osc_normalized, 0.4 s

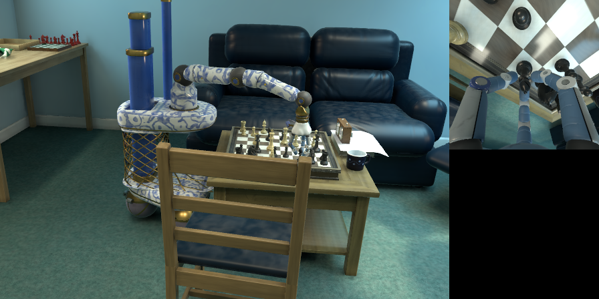R 663 -283 106, 4 -1 -100, 98 21 4, 25, tips 0 -20 146, 18 11 146, -17 10 146. Base. Camera 471 -2176 839, -8 93 -36, 99 10 3

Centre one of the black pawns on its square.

[-0.011, 0.009, 0.101, 0.000, 0.001, 0.014, 0.60, 0.000, 0.012, 0.002, -0.017, -0.007, 0.006, 0.020, -0.009, 0.000, 0.000, 0.000, 0.000]
